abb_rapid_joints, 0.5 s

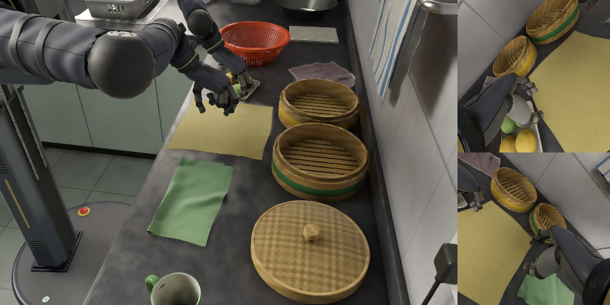R joints 91 27 -106 119 46 -81 101, 481 -42 122, 0 0 -100, 100 0 0, 44, tips 15 17 124, 24 76 125, 6 77 125, -10 41 66, -22 40 59. L joints 85 51 -113 113 38 -45 67, 520 167 48, 1 0 -100, -94 35 -1, 44, tips 15 -17 124, 24 -76 125, 6 -77 125, -10 -40 66, -22 -39 59. Torso joints 694. Base. Camera 542 -865 648, -2 78 -63, 100 3 0
T_ROB_R: MoveAbsJ [91.2,27.2,-106.0,119.5,45.7,-80.5,101.1], vmax, fine, tool0;
T_ROB_R: g_MoveTo 44.5;
T_ROB_R: Set_thumb [15.1,17.2,124.0];
T_ROB_R: Set_index [24.1,76.5,125.4];
T_ROB_R: Set_middle [6.1,76.9,125.3];
T_ROB_R: Set_ring [-10.0,40.7,65.6];
T_ROB_R: Set_little [-21.7,39.5,59.3];
T_ROB_L: MoveAbsJ [85.4,50.6,-113.1,113.1,38.4,-45.4,67.5], vmax, fine, tool0;
T_ROB_L: g_MoveTo 44.3;
T_ROB_L: Set_thumb [14.7,-17.3,123.8];
T_ROB_L: Set_index [23.9,-76.5,125.1];
T_ROB_L: Set_middle [6.1,-76.8,125.3];
T_ROB_L: Set_ring [-9.6,-40.3,66.1];
T_ROB_L: Set_little [-21.5,-38.7,59.3];
Set_torso [694.1];
Set_base [0.0,0.0,0.0];

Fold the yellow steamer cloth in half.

T_ROB_R: MoveAbsJ [89.3,26.8,-107.1,118.6,43.3,-80.0,101.7], vmax, fine, tool0;
T_ROB_R: g_MoveTo 44.6;
T_ROB_R: Set_thumb [15.0,17.3,124.0];
T_ROB_R: Set_index [23.7,77.2,125.6];
T_ROB_R: Set_middle [6.2,77.6,125.3];
T_ROB_R: Set_ring [-10.1,40.8,65.1];
T_ROB_R: Set_little [-21.5,39.5,59.4];
T_ROB_L: MoveAbsJ [84.4,50.3,-113.1,112.6,37.3,-45.1,68.0], vmax, fine, tool0;
T_ROB_L: g_MoveTo 44.6;
T_ROB_L: Set_thumb [14.6,-16.5,123.9];
T_ROB_L: Set_index [23.8,-76.4,125.1];
T_ROB_L: Set_middle [6.0,-76.8,125.3];
T_ROB_L: Set_ring [-9.7,-40.5,65.6];
T_ROB_L: Set_little [-20.9,-39.5,58.6];
Set_torso [695.2];
